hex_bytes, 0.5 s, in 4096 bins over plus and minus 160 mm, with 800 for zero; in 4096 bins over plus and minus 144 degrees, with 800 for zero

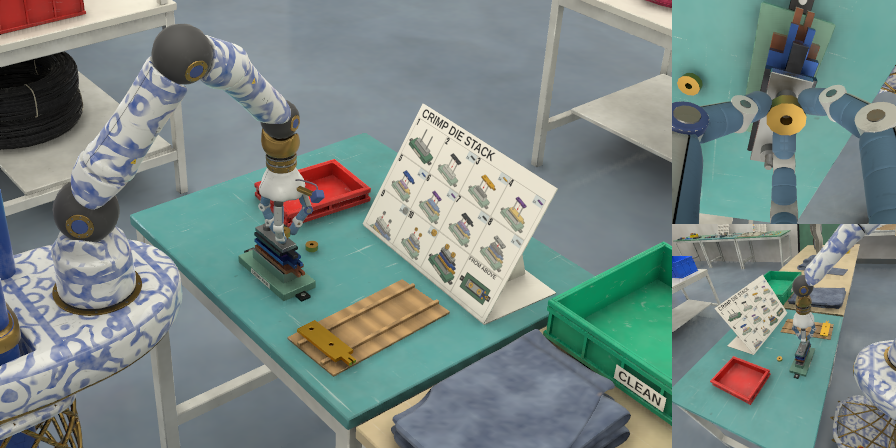R -94 1154 1738, 1 100 0, -93 1 -37, 21, tips 0 -18 145, 18 10 147, -15 9 145. Base. Camera 1279, 1 55 84, 100 -1 0

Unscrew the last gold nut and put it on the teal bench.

8118017EE7FD8039D0D2D80079B82789788284E76881883D800800800
